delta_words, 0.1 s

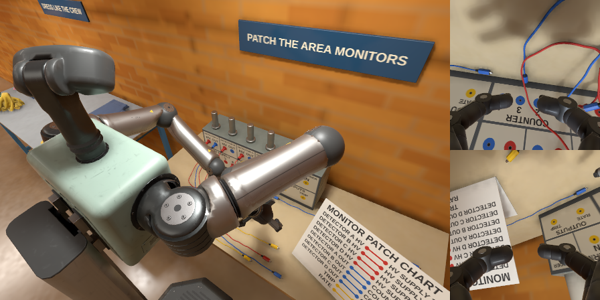R 112 827 514, 51 82 28, -40 -6 91, 26, tips 0 -23 129, 23 100 132, 0 21 130, -23 103 129. L -15 953 729, 39 82 42, -81 8 58, 26, tips 0 22 129, 23 -102 129, 0 -21 131, -23 -102 130. Base. Camera 1071, -6 68 73, 100 9 0

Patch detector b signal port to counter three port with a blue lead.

R right 0 tipaway 0 close 1t500500500i500503497m500500500r500500500 L right 0 open 1t500500500i500500500m500500500r500500500 B502458500
